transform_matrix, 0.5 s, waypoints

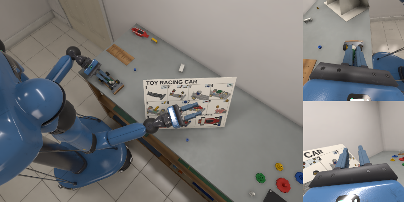R 481 -524 228, 75 -55 35, -57 -82 -6, 31. L 385 -6 64, 15 -83 -53, -96 1 -29, 13. Base. Camera 113 -594 1002, 32 29 -90, 64 -76 -2
right matrix: -0.321 -0.573 0.754 0.481 0.157 -0.817 -0.554 -0.524 0.934 -0.060 0.352 0.228; gripper: 0.031
left matrix: -0.252 -0.956 0.152 0.385 -0.551 0.012 -0.835 -0.006 0.796 -0.294 -0.529 0.064; gripper: 0.013
base: 0.000 0.000 0.000

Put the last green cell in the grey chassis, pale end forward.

right matrix: -0.319 -0.572 0.755 0.481 0.156 -0.818 -0.554 -0.524 0.935 -0.059 0.350 0.228
left matrix: -0.252 -0.956 0.149 0.384 -0.555 0.016 -0.832 -0.006 0.793 -0.292 -0.534 0.056; gripper: 0.000
